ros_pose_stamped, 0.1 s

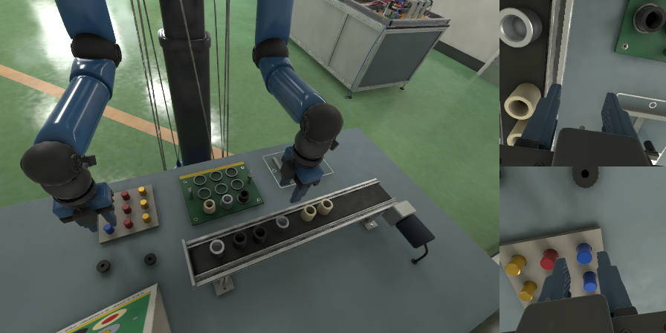R 435 -266 65, 0 0 -100, 13 -99 0, 32. L 474 203 132, 1 -1 -100, -99 -13 0, 46. Base. Camera 754 -46 614, -59 26 -76, 26 96 12
right_pose: {position: {x: 0.4352, y: -0.2661, z: 0.0647}, orientation: {x: 0.998, y: 0.066, z: -0.002, w: 0.001}}
right_gripper: {position: 0.0319}
left_pose: {position: {x: 0.4741, y: 0.2030, z: 0.1318}, orientation: {x: 0.752, y: -0.659, z: 0.006, w: 0.002}}
left_gripper: {position: 0.0464}
base: {forward: 0.0000, left: 0.0000, turn_left: 0.000}

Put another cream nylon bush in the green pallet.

right_pose: {position: {x: 0.4350, y: -0.2663, z: 0.0649}, orientation: {x: 0.998, y: 0.066, z: -0.002, w: 0.001}}
left_pose: {position: {x: 0.5001, y: 0.2432, z: 0.1465}, orientation: {x: 0.752, y: -0.659, z: 0.004, w: 0.000}}
base: {forward: -0.0001, left: 0.0000, turn_left: 0.000}
